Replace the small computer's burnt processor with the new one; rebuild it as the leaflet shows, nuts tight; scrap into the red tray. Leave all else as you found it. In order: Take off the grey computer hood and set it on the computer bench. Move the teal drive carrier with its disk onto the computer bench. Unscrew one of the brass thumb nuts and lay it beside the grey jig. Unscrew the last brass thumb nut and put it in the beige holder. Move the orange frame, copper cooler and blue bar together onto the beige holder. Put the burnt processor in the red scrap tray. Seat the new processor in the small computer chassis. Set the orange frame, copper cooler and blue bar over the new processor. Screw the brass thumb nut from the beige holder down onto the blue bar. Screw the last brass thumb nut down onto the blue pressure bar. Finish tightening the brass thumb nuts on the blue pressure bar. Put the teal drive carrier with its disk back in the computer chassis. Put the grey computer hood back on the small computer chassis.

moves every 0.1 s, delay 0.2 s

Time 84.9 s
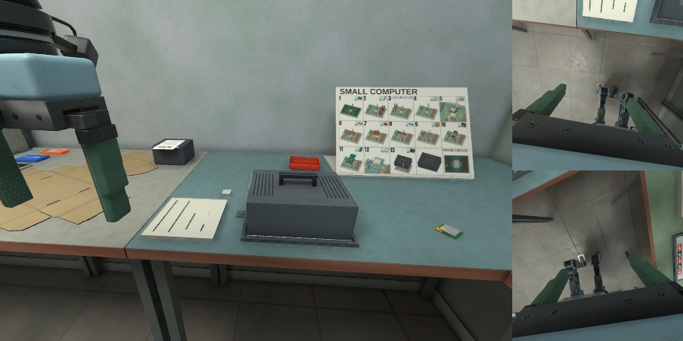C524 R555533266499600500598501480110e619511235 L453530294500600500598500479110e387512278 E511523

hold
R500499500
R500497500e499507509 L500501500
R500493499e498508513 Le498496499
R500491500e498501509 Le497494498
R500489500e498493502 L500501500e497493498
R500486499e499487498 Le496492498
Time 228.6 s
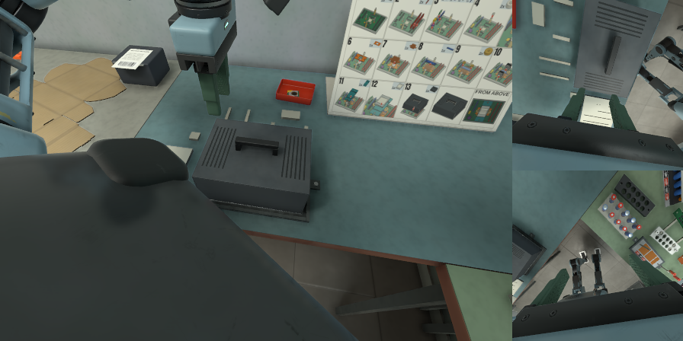C554 R575524243500600501573501431110e610506183 L484556325500600500482500402045e411522338 E543554

hold
hold
hold
hold
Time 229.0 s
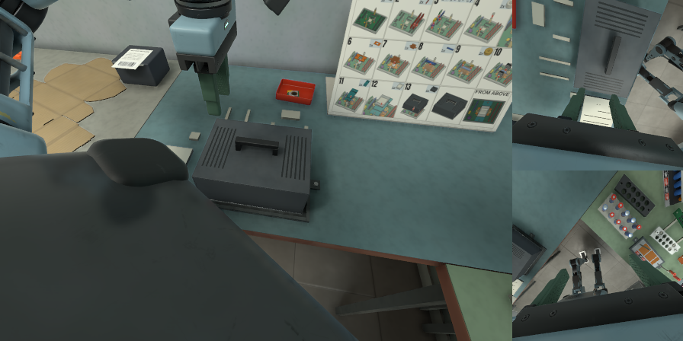C554 R575524243500600501573501431110e610506183 L484556325500600500482500402045e411522338 E543554

done
